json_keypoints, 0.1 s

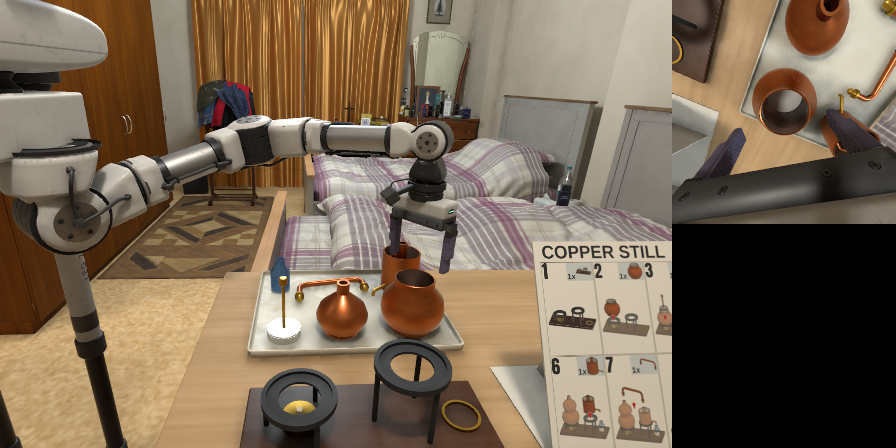R 819 140 162, 0 0 -100, -71 71 0, 106. Base. Camera 667 -556 477, -1 94 -34, 100 3 3
{"arm": {"points": [819.1, 140.6, 281.6, 863.2, 95.6, 161.6, 774.2, 184.9, 161.6]}, "base": [0.0, 0.0, 0.000]}

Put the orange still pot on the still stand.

{"arm": {"points": [820.4, 139.9, 278.6, 865.0, 94.9, 158.8, 776.0, 184.1, 158.4]}, "base": [-0.1, 0.1, 0.000]}
